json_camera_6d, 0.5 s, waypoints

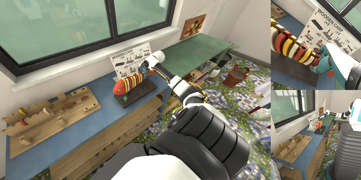R 52 -118 843, -4 68 73, -61 -59 53, 26, tips 14 17 125, 15 72 125, 6 45 63, -10 43 56, -22 42 51. Base. Head -43 49. Camera 740, 0 -65 -76
{"arm": {"position": [0.052, -0.118, 0.843], "rotation": [-0.793, 0.424, -0.437, -0.608, -0.593, 0.527], "gripper": 0.026, "thumb": [0.014, 0.017, 0.125], "index": [0.015, 0.072, 0.125], "middle": [0.006, 0.045, 0.063], "ring": [-0.010, 0.043, 0.056], "little": [-0.022, 0.042, 0.051]}, "base": [0.000, 0.000, 0.000], "head": [-0.750, 0.855]}

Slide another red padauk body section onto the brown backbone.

{"arm": {"position": [0.052, -0.113, 0.848], "rotation": [-0.773, 0.303, -0.557, -0.610, -0.595, 0.523], "gripper": 0.011, "thumb": [0.016, 0.028, 0.123], "index": [0.016, 0.060, 0.123], "middle": [0.006, 0.045, 0.062], "ring": [-0.011, 0.043, 0.055], "little": [-0.022, 0.042, 0.051]}, "base": [0.000, 0.000, 0.000], "head": [-0.750, 0.855]}
